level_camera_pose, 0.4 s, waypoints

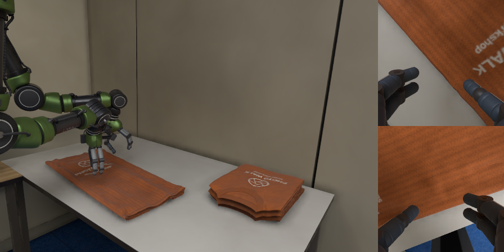R -346 411 973, 1 100 0, 53 -1 -85, 61, tips 0 -40 145, 12 39 147, -12 39 147. L -306 416 1220, 35 94 -2, -94 35 6, 62, tips 0 40 145, 12 -39 147, -12 -39 146. Base. Camera 510, 1 24 97, 100 -4 0
R413603493501600500553499415061t500500500i500500500m500500500 L423604555535594498406535506062t500500500i500500500m500500500 B500500500

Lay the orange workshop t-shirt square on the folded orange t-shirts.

R402606499500600500567500426062 L432606548515598491415518550062
